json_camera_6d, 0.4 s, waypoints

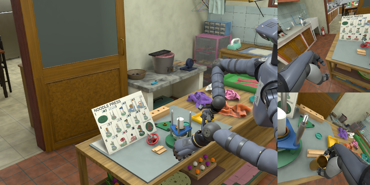R 416 200 1821, 3 93 37, -23 -36 91, 26, tips 15 17 125, 15 73 125, 6 44 68, -10 40 61, -21 40 54. L 192 273 1301, 7 68 73, 100 0 -10, 15, tips 15 -26 124, 15 -68 125, 7 -43 74, -10 -40 66, -22 -39 59. Base. Camera 978, -3 -93 -37
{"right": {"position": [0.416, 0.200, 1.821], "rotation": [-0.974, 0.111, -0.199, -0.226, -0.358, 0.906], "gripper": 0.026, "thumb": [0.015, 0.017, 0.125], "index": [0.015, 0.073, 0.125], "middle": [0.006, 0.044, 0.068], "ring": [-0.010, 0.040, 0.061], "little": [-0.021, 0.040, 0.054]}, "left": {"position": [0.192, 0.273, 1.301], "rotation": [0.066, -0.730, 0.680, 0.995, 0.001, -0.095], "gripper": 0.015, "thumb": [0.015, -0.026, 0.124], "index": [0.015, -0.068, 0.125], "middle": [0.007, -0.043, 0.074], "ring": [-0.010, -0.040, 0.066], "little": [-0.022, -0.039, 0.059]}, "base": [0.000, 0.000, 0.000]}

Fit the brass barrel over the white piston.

{"right": {"position": [0.399, 0.125, 1.792], "rotation": [-0.968, 0.120, -0.220, -0.248, -0.355, 0.901], "gripper": 0.012, "thumb": [0.016, 0.035, 0.121], "index": [0.017, 0.056, 0.122], "middle": [0.006, 0.044, 0.063], "ring": [-0.010, 0.041, 0.058], "little": [-0.021, 0.041, 0.051]}, "left": {"position": [0.192, 0.273, 1.301], "rotation": [0.066, -0.730, 0.680, 0.995, 0.001, -0.095], "gripper": 0.015, "thumb": [0.015, -0.026, 0.124], "index": [0.015, -0.068, 0.125], "middle": [0.007, -0.044, 0.074], "ring": [-0.010, -0.040, 0.066], "little": [-0.021, -0.039, 0.059]}, "base": [0.000, 0.000, 0.000]}
